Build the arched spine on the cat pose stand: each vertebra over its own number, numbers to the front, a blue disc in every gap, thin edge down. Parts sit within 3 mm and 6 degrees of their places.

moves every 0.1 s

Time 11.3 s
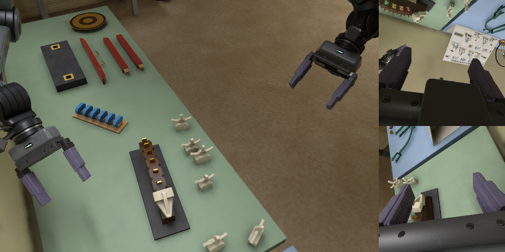C547 R434647340552565444415543470094e371609450 L572627394439559447566501425094e580550493

hold
R499501502
R495503508501500502500
R488507519503499505500e495500514
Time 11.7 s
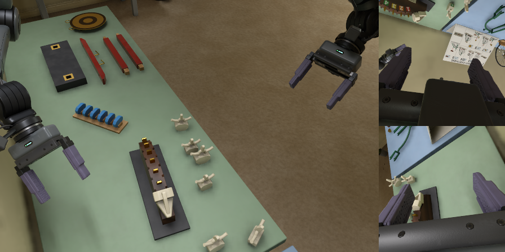C547 R433647342551566445414542470094e370609451 L572627394439559447566501425094e580550493

R479512532505498507500e493500523
R471514543506498510500e489498531
R463514552507498513500e486495537
R457512557508497515500e484492541
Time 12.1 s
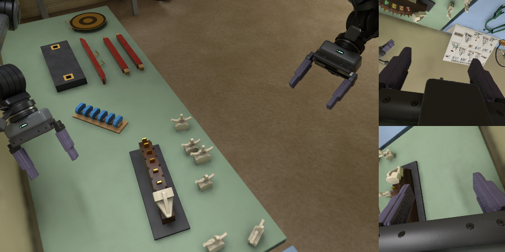C547 R421653360542577452409531471094e365608465 L572627394439559447566501425094e580550493

R451509561508497518500e484488543
R448505561507497519500e484485543
R449501559507497519500e484483541
R450496552506497519500e486482535
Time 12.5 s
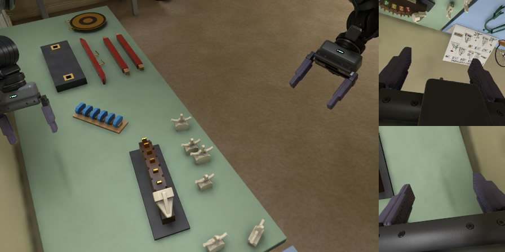C547 R398655388519591463405507469094e358602484 L572627394439559447566501425094e580550493

R456493544505497517500e489483529
R499500500500500501500
hold
hold
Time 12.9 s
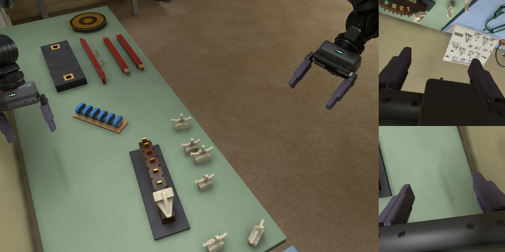C547 R398655388519591463405507469094e358601485 L572627394439559447566501425094e580550493

hold
hold
B499504496
B496515484
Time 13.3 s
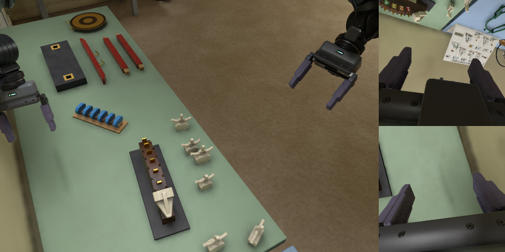C547 R398655388519591463405507469094e358601486 L571627393439559447566501425094e581550493

B492529468
B490542454
B489548448
B489545450
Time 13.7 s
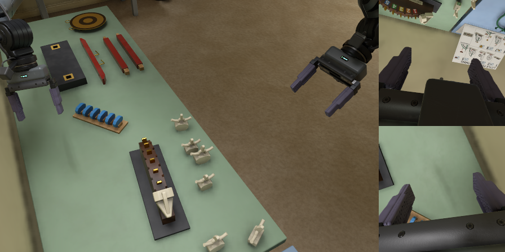C547 R398655406514591461402507481094e370601508 L570627389433559456556501417094e592550487

B491535460
R498499499500500500500 B495521477
B498506491
B500499492
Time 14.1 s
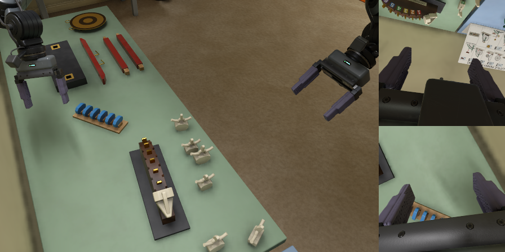C547 R399655417511591460401507490094e379601521 L570627386429559461549501413094e599550482

B500498482
B499499470
B498500459
B498500450
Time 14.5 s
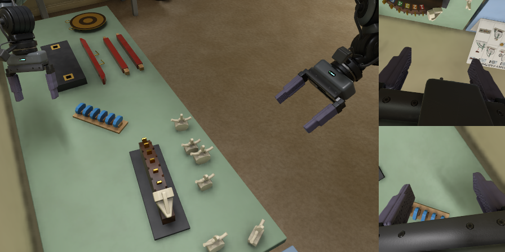C547 R387655425506591459400507500094e380601528 L554627376426559469539501408094e595550470

B498500442
B497500435
B497500430
B497501426
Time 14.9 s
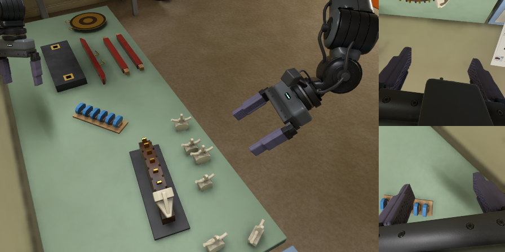C547 R370655444498591459402507521094e384601546 L523627362421559485520501402094e583550447

B497501424
B497500424
R500500500 B497500425
B497500427
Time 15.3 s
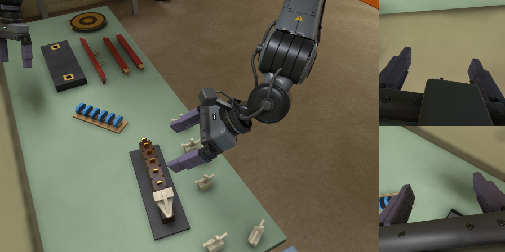C547 R356655469488591460410507543094e393601566 L485627353420559504496501400094e564550422

L501500500 B497500431
B498500436
B498500443
B498500451
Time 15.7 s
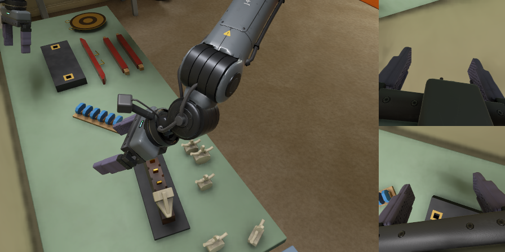C547 R349655492481591463420507559094e405601580 L454627353422559519477501403094e543550405

B498500460
B499500470
B499500481
B500500491
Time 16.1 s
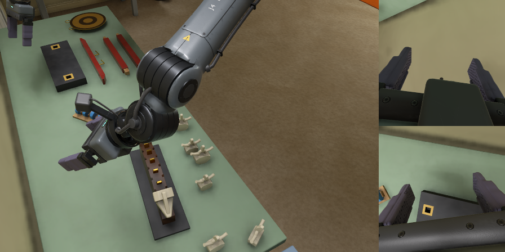C547 R348655502478591465425507566094e411601586 L441627355424559526469501405094e532550399

hold
hold
hold
hold
hold
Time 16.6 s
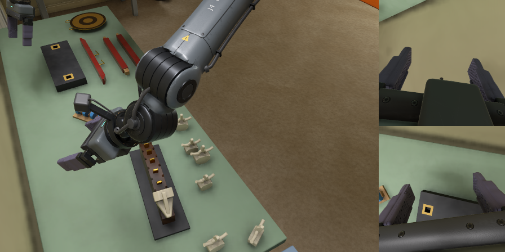C547 R348655502478591465425507566094e411601586 L441627355424559526469501405094e531550398

L500497501
L500494504
L500496513499500499500
L500501523
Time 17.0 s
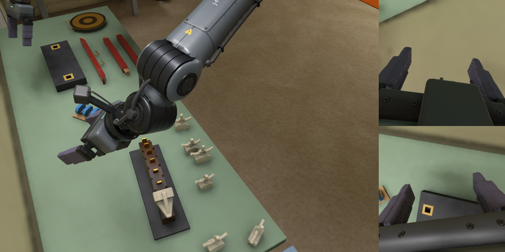C547 R348655502478591465425507566094e411601586 L441626358424560525469501405094e535549399

L499508534497500497500
L499514540495500494470
L499519544493500493500
L500522546493500492500
